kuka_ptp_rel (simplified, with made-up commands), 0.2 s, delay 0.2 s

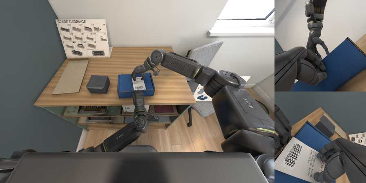R joints 74 28 -80 82 99 -57 -40, 543 -8 889, 2 5 -100, 7 100 5, 32, tips 4 17 104, 18 61 106, 3 61 106, -11 62 102, -23 63 91. L joints 4 8 -59 112 -72 -69 70, 445 -17 855, 77 7 -64, -64 -6 -77, 0, tips 13 -33 103, 17 -48 105, 4 -44 102, -10 -50 102, -23 -52 92. Torso joints 680. Base. Head 0 54. Camera 123 -1 1340, 58 0 -81, 0 -100 0

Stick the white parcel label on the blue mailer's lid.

R: PTP_REL {A1 -0.36, A2 2.35, A3 -0.54, A4 5.49, A5 -2.20, A6 1.09, A7 3.72}
R: GRIP(34.7)
R: SET_thumb({thumb_x 3.0, thumb_y 0.5, thumb_z -0.3})
L: GRIP(12.1)
L: SET_middle({middle_x 0.0, middle_y -1.3, middle_z -0.5})
